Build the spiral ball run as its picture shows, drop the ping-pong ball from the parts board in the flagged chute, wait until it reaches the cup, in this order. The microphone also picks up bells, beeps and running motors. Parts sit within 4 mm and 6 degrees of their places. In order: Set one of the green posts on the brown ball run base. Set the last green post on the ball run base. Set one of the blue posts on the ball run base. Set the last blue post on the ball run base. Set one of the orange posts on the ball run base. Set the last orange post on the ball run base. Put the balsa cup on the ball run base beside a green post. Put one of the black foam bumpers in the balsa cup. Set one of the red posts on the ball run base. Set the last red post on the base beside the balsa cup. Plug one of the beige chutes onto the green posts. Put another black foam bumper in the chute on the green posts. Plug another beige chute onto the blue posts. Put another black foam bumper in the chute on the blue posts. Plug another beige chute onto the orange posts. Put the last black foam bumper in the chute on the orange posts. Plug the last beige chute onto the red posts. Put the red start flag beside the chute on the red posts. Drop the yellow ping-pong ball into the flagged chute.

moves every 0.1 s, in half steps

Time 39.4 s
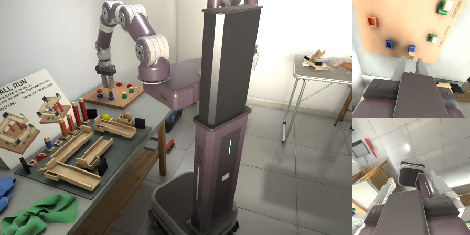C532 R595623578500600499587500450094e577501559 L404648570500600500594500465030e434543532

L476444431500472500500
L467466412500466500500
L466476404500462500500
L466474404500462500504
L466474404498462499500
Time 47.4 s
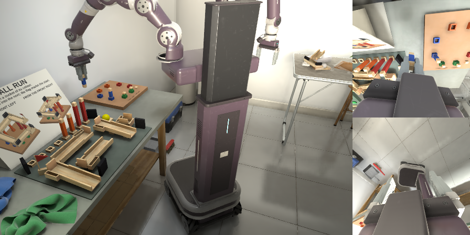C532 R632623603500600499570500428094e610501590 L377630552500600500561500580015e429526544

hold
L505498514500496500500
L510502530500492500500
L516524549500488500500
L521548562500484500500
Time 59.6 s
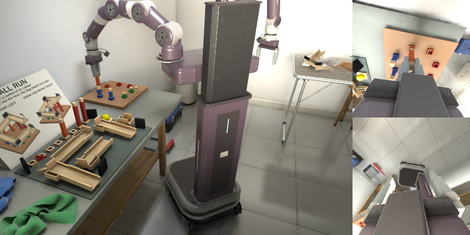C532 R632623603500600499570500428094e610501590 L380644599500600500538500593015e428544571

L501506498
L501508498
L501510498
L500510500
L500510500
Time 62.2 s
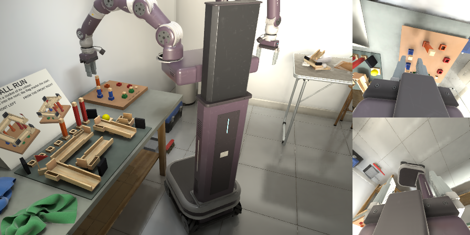C532 R632623603500600499570500428094e610501590 L379636580499600500537500593030e429533560

L493496391
L494494389
L495494390
L494494392
L493496391497498500500
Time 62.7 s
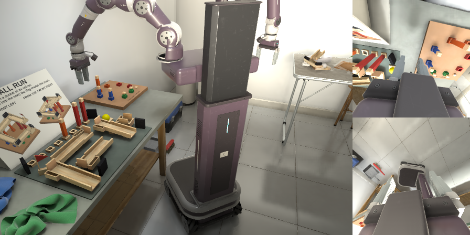C532 R632623603500600500570500428094e610501590 L376635552500600501538499593034e427530544

L493496391
L494496392
L494494392
L494494389
L493494391
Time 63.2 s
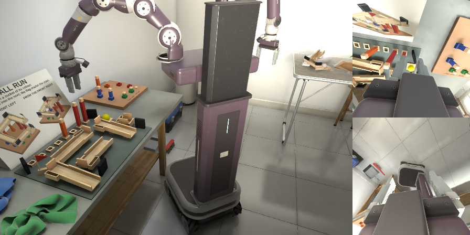C532 R632623603500600500570500428094e610501590 L374634524500600501537499593034e426530528

L493496391
L494498392
L493502394
L494514396
L493536404
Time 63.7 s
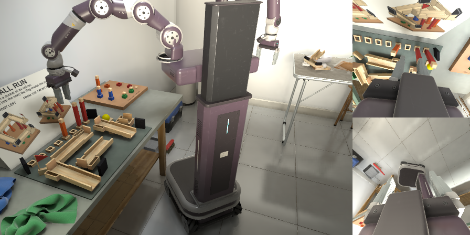C532 R632623602500600500570500428094e610501590 L372635496500600501537499593034e426536513

L494550416
L496550440
L497536463
L499518482
hold
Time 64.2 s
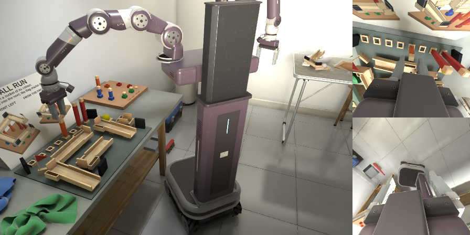C532 R632623602500600500570500428094e610501590 L371645482500600501537499593034e424548504

hold
hold
hold
hold
L499498504
hold
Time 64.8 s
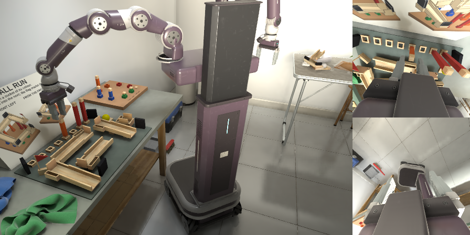C532 R632623602500600500570500428094e610501590 L371645482500600500537500593034e424548505

hold
hold
L503510502500498500500
L503524502
L502532501
L500532500
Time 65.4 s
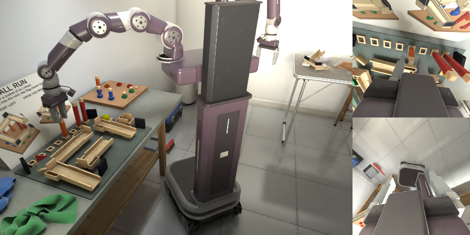C532 R632623602500600500570500428094e610501590 L371650482500600500536500593034e423551504

L502530501
L502524501
L502514501
hold
hold
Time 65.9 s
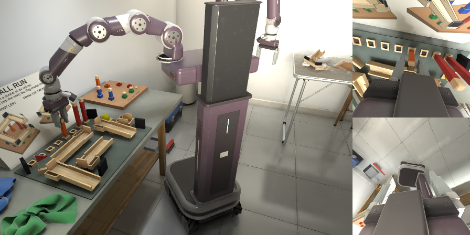C532 R632623602500600500570500428094e610501590 L371655482500600500536500593034e422555504

L500498503500500500466
hold
hold
hold
L502494501
L502474501
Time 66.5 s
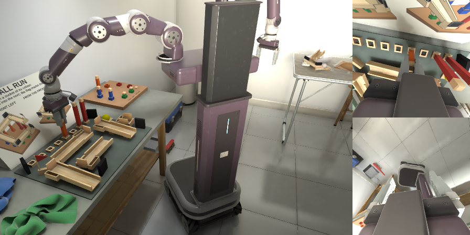C532 R632623602500600500570500428094e610501590 L371655482500600500536500593015e422555504

L502448504
L504420518
L505404534
L508396547
L510398554
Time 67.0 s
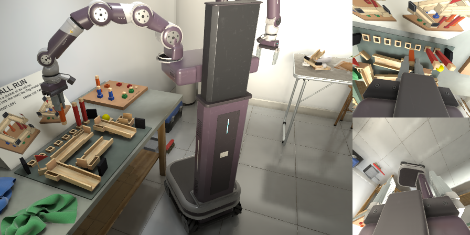C532 R632623602500600500570500428094e610501590 L372635488499600500536501593015e426538509

L509400559
L509404563
L509426576
L512452593
L512478605
